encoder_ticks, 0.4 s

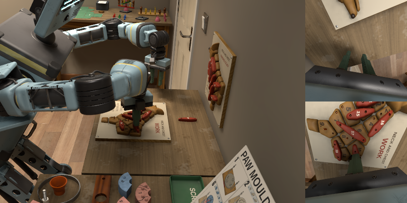R joints 140 30 -107 108 104 -79 143, 474 -110 54, 0 0 -100, 93 36 0, 0. L joints 129 39 -91 90 96 -94 108, 564 219 80, 0 0 -100, -84 54 0, 34. Torso joints 351. Camera 465 -1131 695, 6 88 -47, 100 -4 6
3646,2387,832,3272,3232,1154,3674,0,3519,2490,1011,3068,3143,977,3278,34,351

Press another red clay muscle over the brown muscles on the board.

3650,2388,839,3271,3240,1146,3672,0,3519,2490,1012,3067,3144,977,3278,34,351
